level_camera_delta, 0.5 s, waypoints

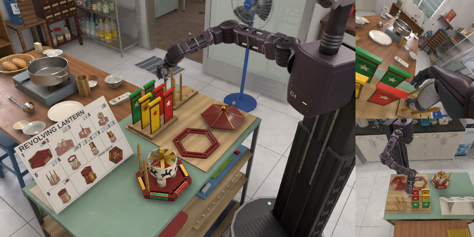R -76 811 1337, -1 100 0, -58 -1 82, 29, tips 12 18 105, 20 61 105, 6 60 105, -8 34 55, -18 33 50. Base. Camera 1049, 0 62 78, 100 0 0

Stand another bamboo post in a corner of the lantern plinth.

R590526623499535499501t500500500i500500500m500500500l500500500 B500500500
